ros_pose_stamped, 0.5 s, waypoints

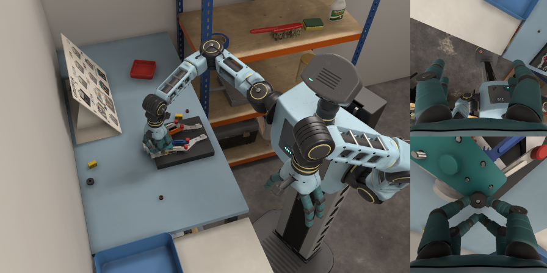R 380 -473 87, 8 3 -100, -33 94 0, 22, tips 19 -20 130, 19 18 131, -19 4 131, -19 -5 130. L 412 167 532, 0 0 -100, 0 -100 0, 112, tips 19 66 131, 19 -66 131, -19 -66 131, -19 66 131. Base. Camera 927 424 1375, -43 -48 -76, -76 65 2
right_pose: {position: {x: 0.3801, y: -0.4732, z: 0.0873}, orientation: {x: -0.167, y: 0.985, z: 0.008, w: 0.041}}
right_gripper: {position: 0.0215}
right_thumb: {thumb_x: 0.0186, thumb_y: -0.0196, thumb_z: 0.1301}
right_index: {index_x: 0.0186, index_y: 0.0181, index_z: 0.1311}
right_middle: {middle_x: -0.0186, middle_y: 0.0042, middle_z: 0.1305}
right_ring: {ring_x: -0.0186, ring_y: -0.0054, ring_z: 0.1302}
left_pose: {position: {x: 0.4118, y: 0.1668, z: 0.5324}, orientation: {x: 1.000, y: 0.001, z: -0.001, w: 0.000}}
left_gripper: {position: 0.1117}
left_thumb: {thumb_x: 0.0186, thumb_y: 0.0661, thumb_z: 0.1310}
left_index: {index_x: 0.0186, index_y: -0.0661, index_z: 0.1310}
left_middle: {middle_x: -0.0186, middle_y: -0.0661, middle_z: 0.1310}
left_ring: {ring_x: -0.0186, ring_y: 0.0661, ring_z: 0.1310}
base: {forward: 0.0000, left: 0.0000, turn_left: 0.000}

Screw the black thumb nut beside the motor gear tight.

right_pose: {position: {x: 0.3797, y: -0.4860, z: 0.0873}, orientation: {x: 0.177, y: 0.983, z: -0.007, w: 0.044}}
right_gripper: {position: 0.0071}
right_thumb: {thumb_x: 0.0188, thumb_y: 0.0024, thumb_z: 0.1211}
right_index: {index_x: 0.0166, index_y: -0.0169, index_z: 0.1121}
right_middle: {middle_x: -0.0186, middle_y: -0.0265, middle_z: 0.1076}
right_ring: {ring_x: -0.0186, ring_y: 0.0243, ring_z: 0.1084}
left_pose: {position: {x: 0.4119, y: 0.1664, z: 0.5324}, orientation: {x: 1.000, y: 0.000, z: 0.000, w: 0.001}}
base: {forward: -0.0001, left: 0.0000, turn_left: 0.000}
